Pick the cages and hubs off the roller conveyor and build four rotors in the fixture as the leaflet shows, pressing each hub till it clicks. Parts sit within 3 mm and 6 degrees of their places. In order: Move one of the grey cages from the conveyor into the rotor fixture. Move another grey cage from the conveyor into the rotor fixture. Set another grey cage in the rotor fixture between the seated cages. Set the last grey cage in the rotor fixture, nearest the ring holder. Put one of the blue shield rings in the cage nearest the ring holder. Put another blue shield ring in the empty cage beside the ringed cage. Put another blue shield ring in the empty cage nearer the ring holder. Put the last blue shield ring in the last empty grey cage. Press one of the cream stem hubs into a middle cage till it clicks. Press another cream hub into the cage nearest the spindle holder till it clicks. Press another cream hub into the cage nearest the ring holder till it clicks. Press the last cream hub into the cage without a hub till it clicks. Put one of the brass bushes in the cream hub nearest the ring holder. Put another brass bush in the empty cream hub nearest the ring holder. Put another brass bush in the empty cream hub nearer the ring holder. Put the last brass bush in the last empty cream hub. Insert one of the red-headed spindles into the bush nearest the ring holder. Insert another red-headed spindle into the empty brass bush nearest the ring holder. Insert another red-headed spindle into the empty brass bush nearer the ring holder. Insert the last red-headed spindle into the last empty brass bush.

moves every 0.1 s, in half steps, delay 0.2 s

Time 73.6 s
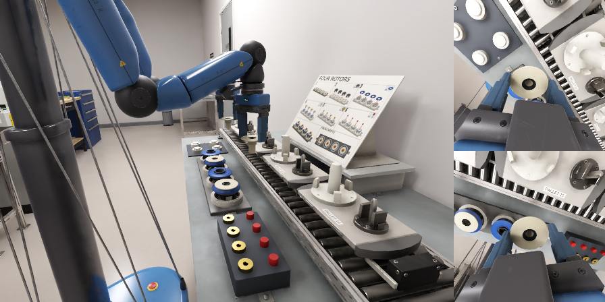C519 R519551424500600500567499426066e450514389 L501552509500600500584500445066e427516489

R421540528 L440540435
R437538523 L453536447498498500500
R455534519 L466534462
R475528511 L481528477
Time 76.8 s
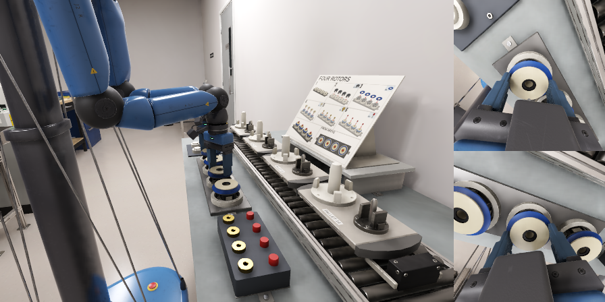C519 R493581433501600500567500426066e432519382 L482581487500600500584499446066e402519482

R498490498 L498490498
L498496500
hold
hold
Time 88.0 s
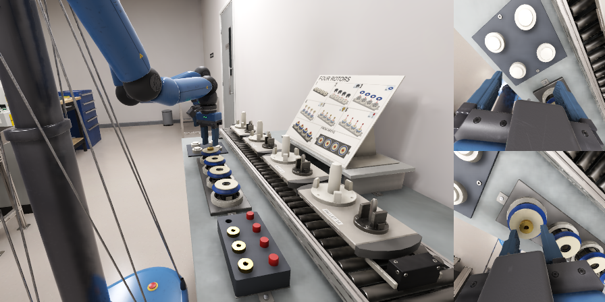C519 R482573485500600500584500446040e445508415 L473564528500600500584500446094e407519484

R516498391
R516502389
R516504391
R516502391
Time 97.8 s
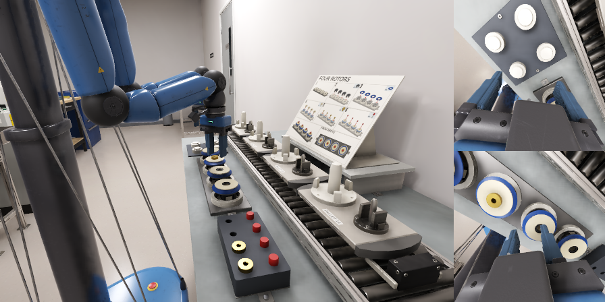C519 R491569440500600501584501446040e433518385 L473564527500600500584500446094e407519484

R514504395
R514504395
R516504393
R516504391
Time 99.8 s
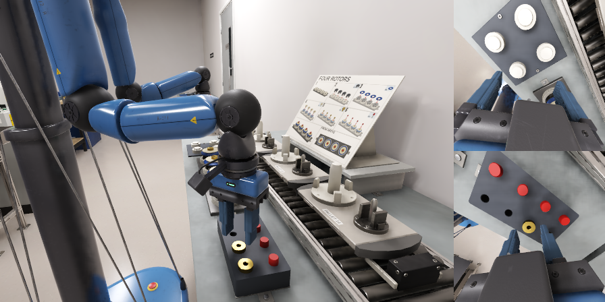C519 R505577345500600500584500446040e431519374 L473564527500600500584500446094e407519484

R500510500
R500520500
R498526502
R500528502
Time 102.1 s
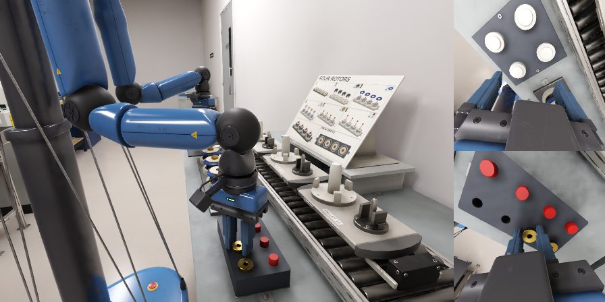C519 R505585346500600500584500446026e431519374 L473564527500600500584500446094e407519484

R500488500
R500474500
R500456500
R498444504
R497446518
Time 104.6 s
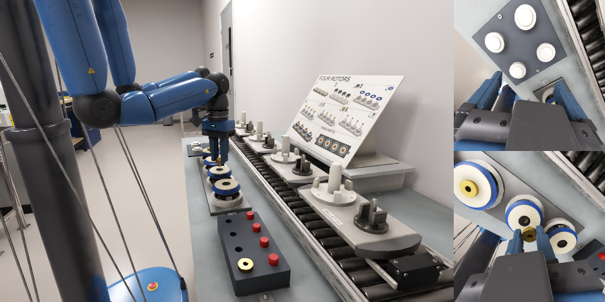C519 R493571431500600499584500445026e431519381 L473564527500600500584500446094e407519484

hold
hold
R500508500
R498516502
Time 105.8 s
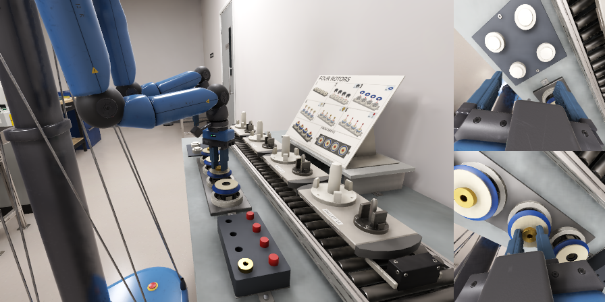C519 R493579433500600500584500445032e432519382 L473564527500600500584500446094e407519484

hold
R500488500
R500474496
R501460482
R504456464
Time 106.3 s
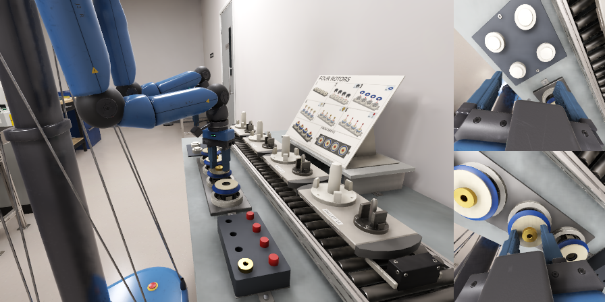C519 R493578433500600500584500445040e432519382 L473564527500600500584500446094e407519484

R508468433
R513486409
R514498399
R514502397
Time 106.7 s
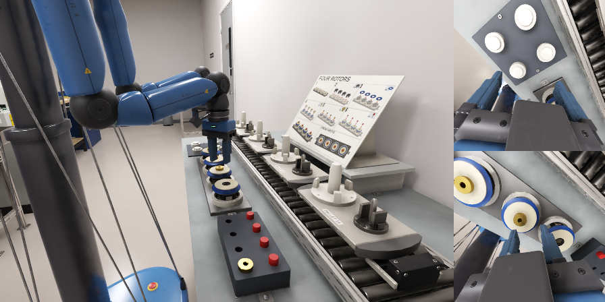C519 R494570425500600500584500445040e429519379 L473564527500600500584500446094e407519484

R514502397
R514502397
R514504397
R514504397
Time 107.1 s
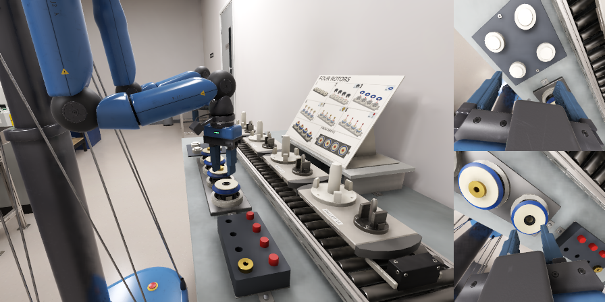C519 R498569402500600501584500445040e423519376 L473564527500600500584500446094e407519484

R514502397
R514502397
R514502397
R514504395
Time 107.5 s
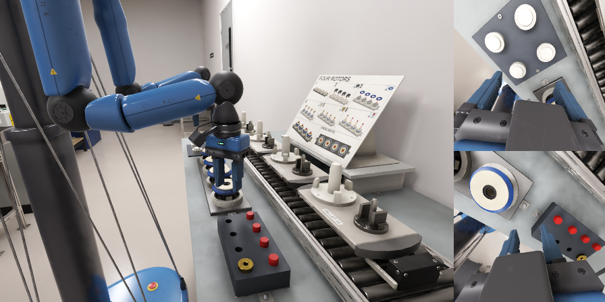C519 R501570379500600501584500445040e421519376 L473564527500600500584500446094e407519484

R516504395
R516502397
R515506403
R513512411
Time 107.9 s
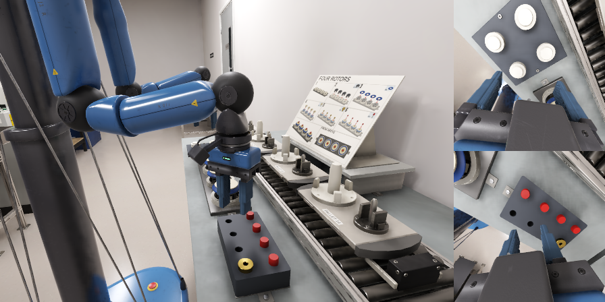C519 R504571356500600501584500445040e427519376 L473564527500600500584500446094e407519484

R510518429
R507524450
R504524472
R501518490
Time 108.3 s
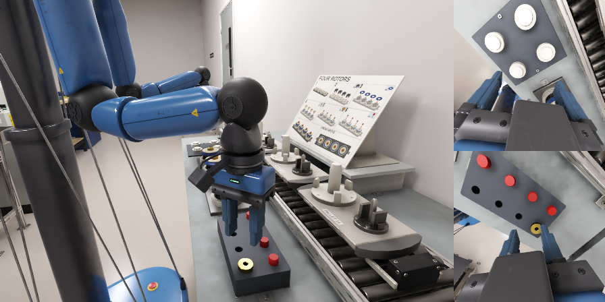C519 R507573338500600500584500445040e435518372 L473564527500600500584500446094e407519484

R500508498
R500502500
hold
hold
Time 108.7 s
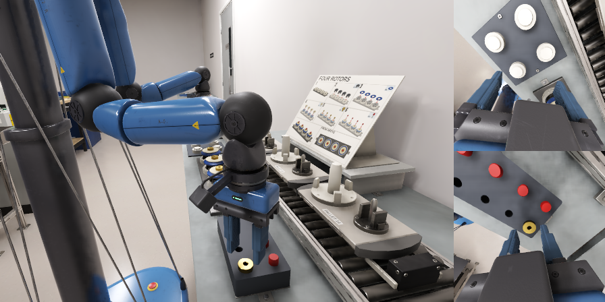C519 R508577334500600500584500445040e437518370 L473564527500600500584500446094e407519484

R500508500
R500516500
R500524500
R500528500
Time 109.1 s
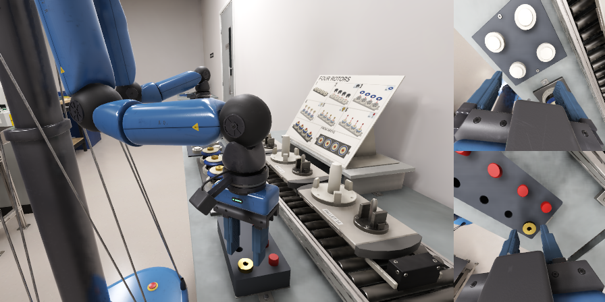C519 R508578334500600500584500445040e436518370 L473564527500600500584500446094e407519484

R500522500
R500512500
hold
R500500500
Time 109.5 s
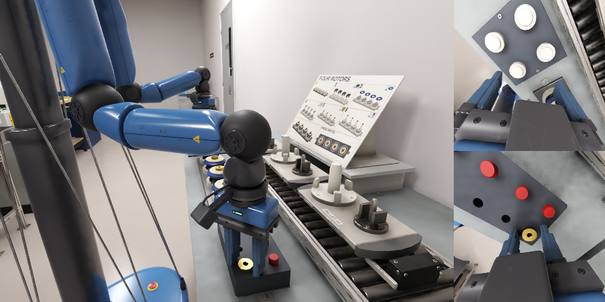C519 R508584334500600500584500445040e437518370 L473564527500600500584500446094e407519484

R500500500500500500474
hold
hold
hold
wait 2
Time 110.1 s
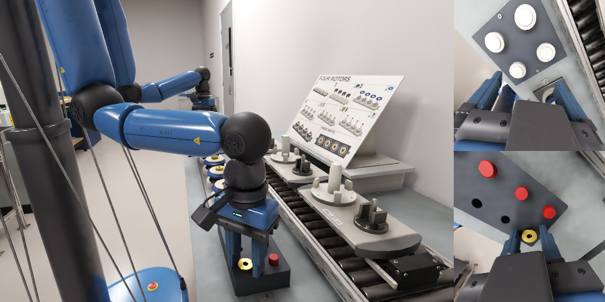C519 R508584334500600500584500445030e437518370 L473564527500600500584500446094e407519484

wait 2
R500486500
R500470500
R498452502
R498440506
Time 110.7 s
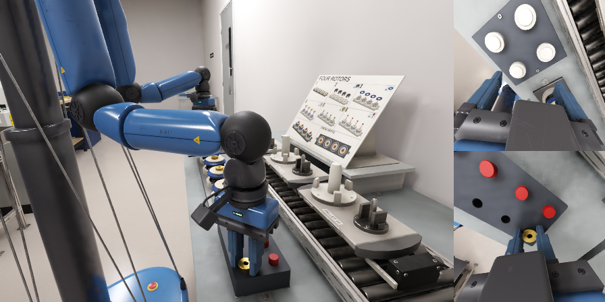C519 R508583334500600500584500445026e437518370 L473564527500600500584500446094e407519484

R497446526
R495460550
R490476579
R489488599
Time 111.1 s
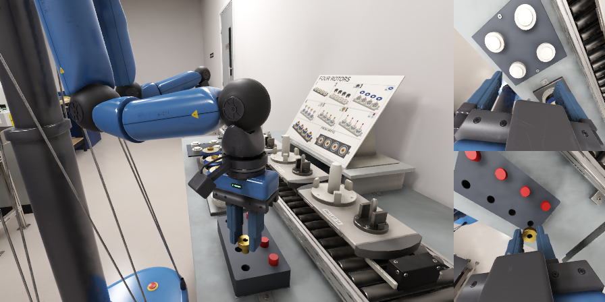C519 R508572336500600499584499445026e435518371 L473564527500600500584500446094e407519484

R488496607
R488500607
R488502607
R488502607
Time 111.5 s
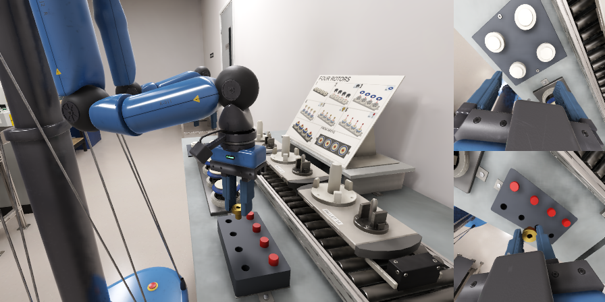C519 R505568357500600499584499445026e428519376 L473564527500600500584500446094e407519484

R488502607
R490500607
R490502603
R489504597
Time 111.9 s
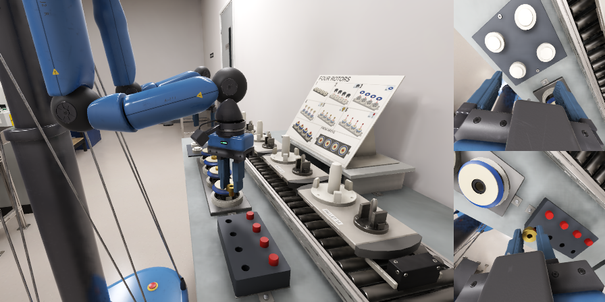C519 R502568380500600499584499446026e423519376 L473564527500600500584500446094e407519484

R490508581
R495512560
R498516536
R499514518
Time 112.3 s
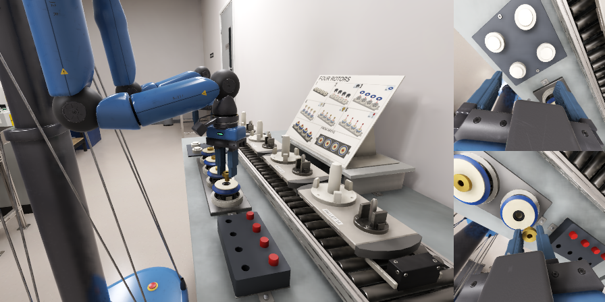C519 R499569401500600499584499446026e424519376 L473564527500600500584500446094e407519484

R498508506
hold
hold
R500500500
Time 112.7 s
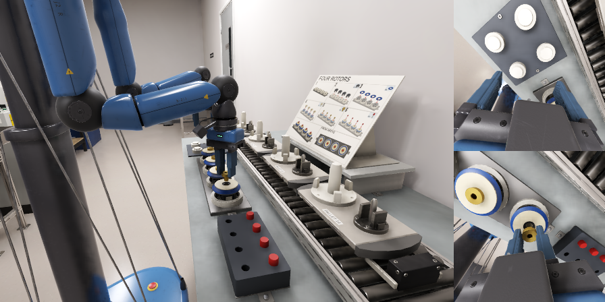C519 R499572407500600500584500445026e425519376 L473564527500600500584500446094e407519484

hold
R500504500
R500510500
R498518500
R498522500
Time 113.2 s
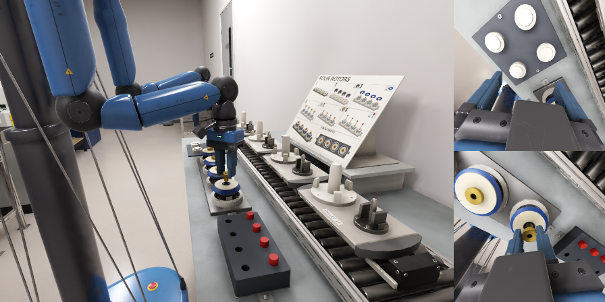C519 R499573407500600500584500445026e425519376 L473564527500600500584500446094e407519484

R500518500
R500514500
R500510500
R500506500500500500514
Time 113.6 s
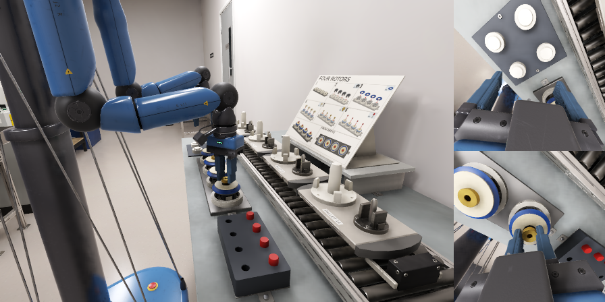C519 R499577407500600500584500445026e425519376 L473564527500600500584500446094e407519484

R500504500
hold
hold
hold
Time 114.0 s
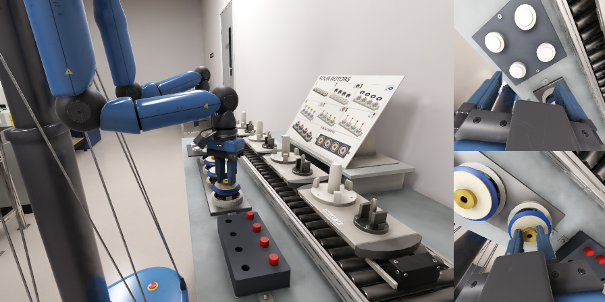C519 R499579407500600500584500445030e425519376 L473564527500600500584500446094e407519484

hold
R500488500
R500476496500500500492
R503464486
R511458473
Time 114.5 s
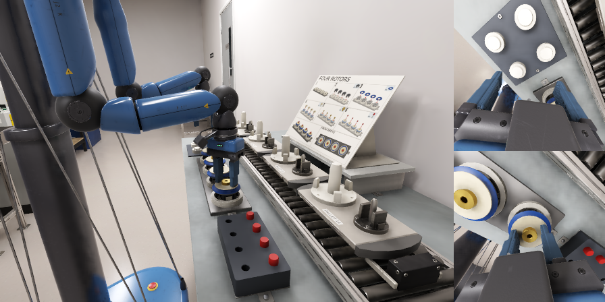C519 R499578407500600500584500445040e425519376 L473564527500600500584500446094e407519484

R521468449
R530486424
R535498412
R535506410
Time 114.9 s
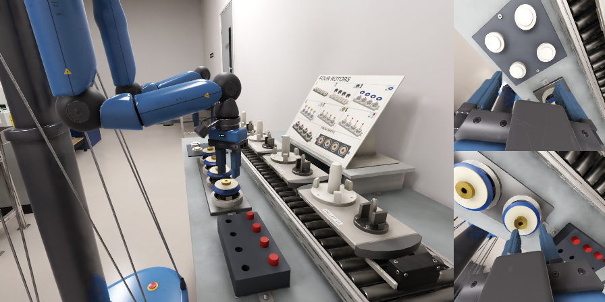C519 R501571402500600500584500446034e425519376 L473564527500600500584500446094e407519484

R533510416
R528516426
R523522443
R516526461
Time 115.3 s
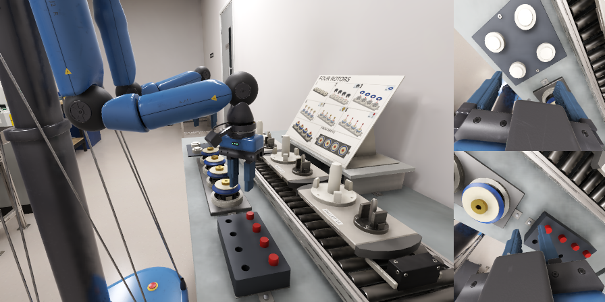C519 R509571381500600500584501445032e430519377 L473564527500600500584500446094e407519484

R509524479
R504516492
R500508498
hold
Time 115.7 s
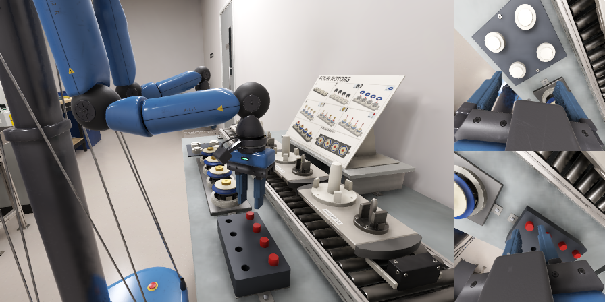C519 R513576372500600500584500446032e433519376 L473564527500600500584500446094e407519484

hold
hold
R498508502
R498518502
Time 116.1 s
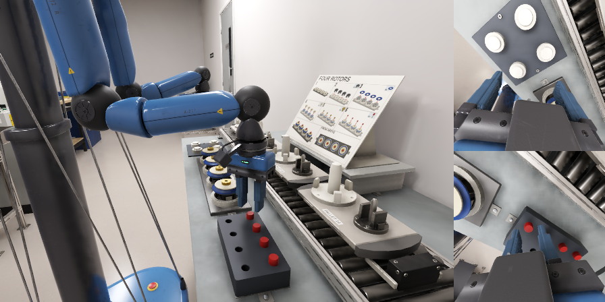C519 R513577371500600500584500445032e433519376 L473564527500600500584500446094e407519484

R498526502
R500528502
R500522500
R500512500
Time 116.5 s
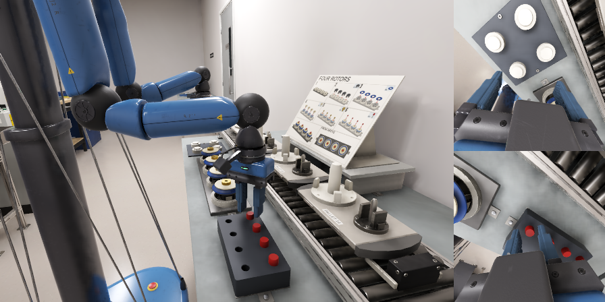C519 R513582372500600500584500445032e433519376 L473564527500600500584500446094e407519484

hold
hold
R500500500500500500468
hold
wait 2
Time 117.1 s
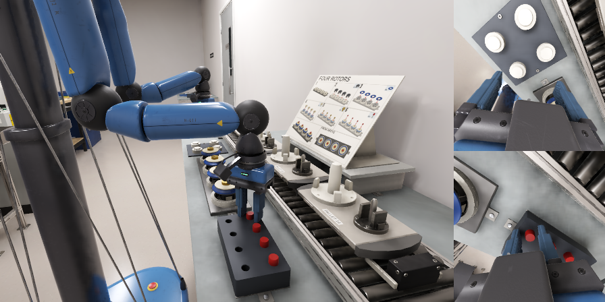C519 R513585372500600500584500445032e433519376 L473564527500600500584500446094e407519484

hold
hold
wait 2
R498488500
R498472500
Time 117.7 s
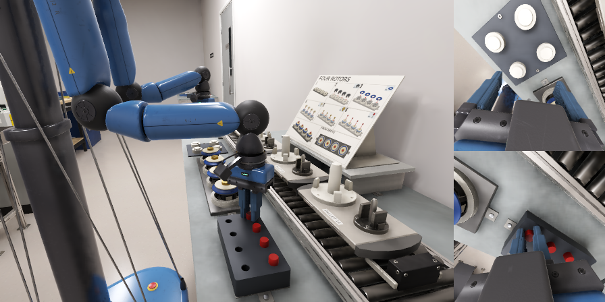C519 R513585372500600500584500445017e433519376 L473564527500600500584500446094e407519484

R500450500
R500434500
R498434506
R495444516
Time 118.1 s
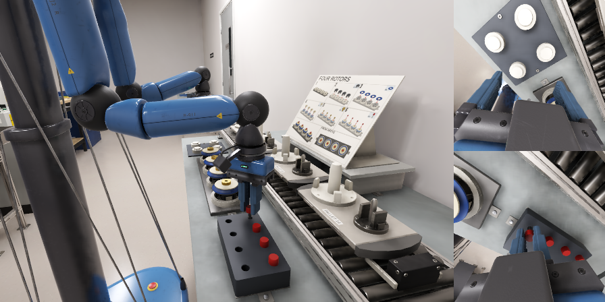C519 R513578372500600500584500445017e433519376 L473564527500600500584500446094e407519484

R490458543
R484472569
R479486587
R475494596
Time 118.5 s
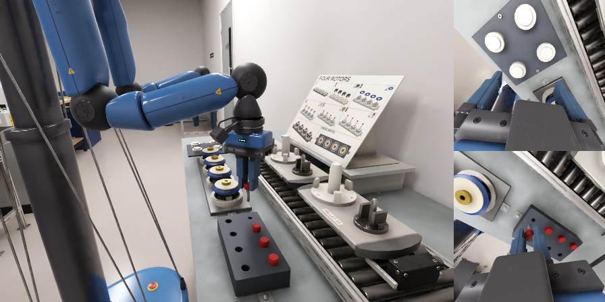C519 R512566377500600500584500445017e432519376 L473564527500600500584500446094e407519484

R473498600
R473500600
R473500600
R475500600
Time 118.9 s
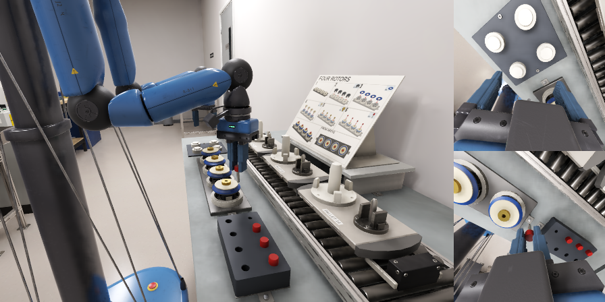C519 R506564397500600499584499445017e430519378 L473564527500600500584500446094e407519484

R475500600502500500500
R476500601
R476500601
R474500602
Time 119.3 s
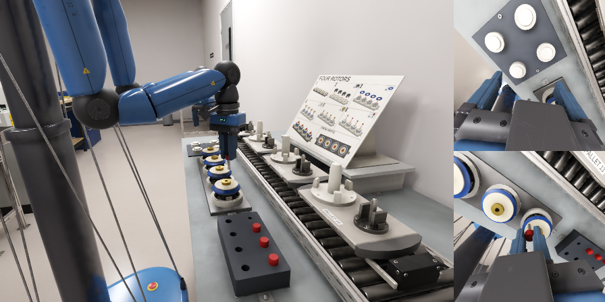C519 R500564419500600499584499446017e432519380 L473564527500600500584500446094e407519484

R476498601
R475498600
R475500600
R476500601
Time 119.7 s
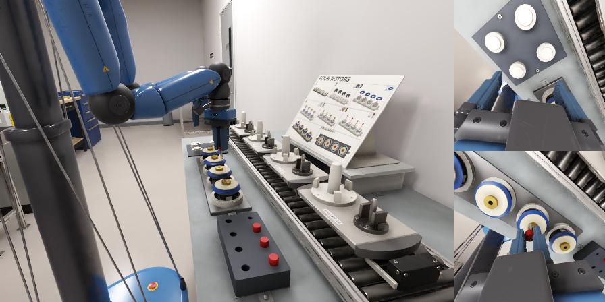C519 R495563439500600499584499446017e437517388 L473564527500600500584500446094e407519484

R476498601
R475498600
R475500594
R477502585
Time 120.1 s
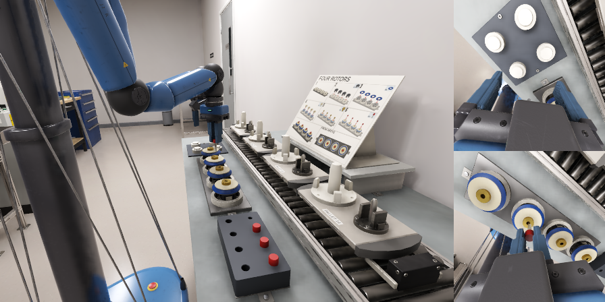C519 R488563464500600499584499445017e442514400 L473564527500600500584500446094e407519484

R482504571
R487508555
R492510533
R497510514
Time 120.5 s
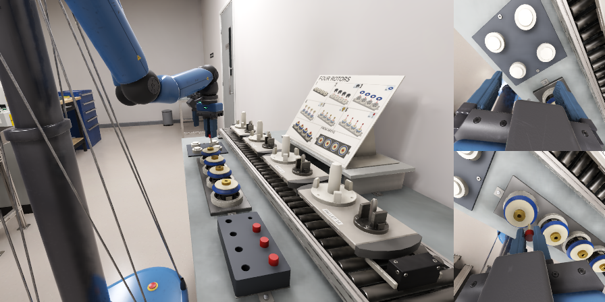C519 R483564483500600499584499445017e445509413 L473564527500600500584500446094e407519484

R500506504
hold
hold
R498506500
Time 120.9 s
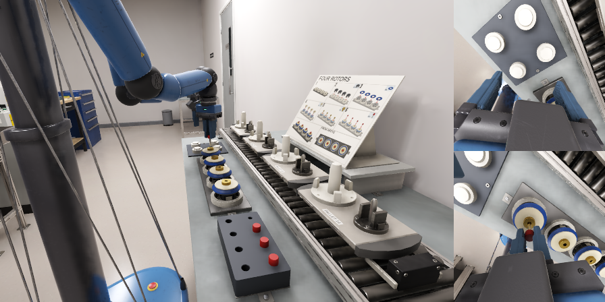C519 R482566488500600500584500445017e445507416 L473564527500600500584500446094e407519484

R498514498
R498520498
R500524500
R500524500
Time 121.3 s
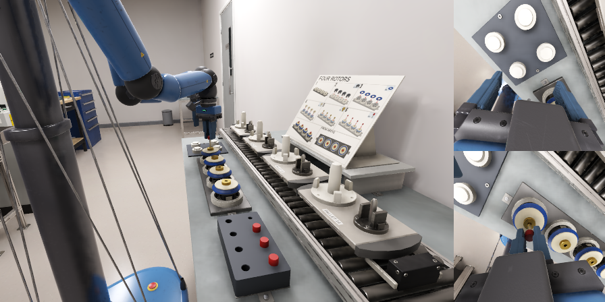C519 R482568487500600500584500445017e445507416 L473564527500600500584500446094e407519484

R500524500
R500522500
R500518500
R500512500
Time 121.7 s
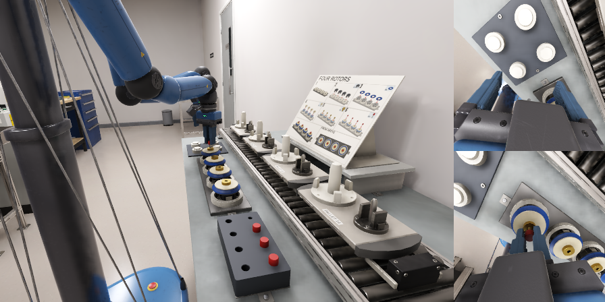C519 R482573487500600500584500445017e446507417 L473564527500600500584500446094e407519484

R500508500500500500515
hold
hold
hold
